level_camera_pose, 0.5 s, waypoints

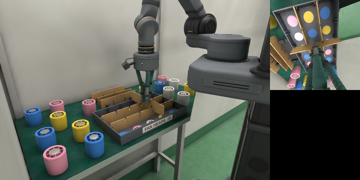R 43 315 700, 1 100 0, 93 -1 -37, 7. Base. Camera 389, 0 36 93, 100 1 0
R511579425501600500593499463007 B500500500

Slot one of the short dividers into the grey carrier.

R511587425500600500593500463000
